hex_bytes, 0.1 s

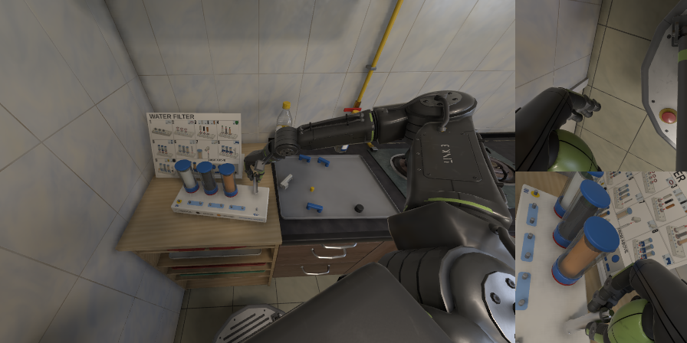R -10 470 438, 1 100 -1, -80 1 61, 12, tips 15 33 125, 24 57 126, 6 62 127, -10 41 66, -22 39 59. L -236 952 -185, 54 61 -59, 69 -71 -10, 96, tips 15 12 123, 21 -106 124, 4 -106 125, -13 -107 122, -28 -104 102. Base. Head -25 45. Camera 1439, 0 71 71, 100 0 0

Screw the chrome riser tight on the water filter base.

80180D7FF7F08059DCFFF8088717EE80381D7F88027BB7F1800800800800800800800800800800800800000800800800800800800800800800800800800800800800800800800800800
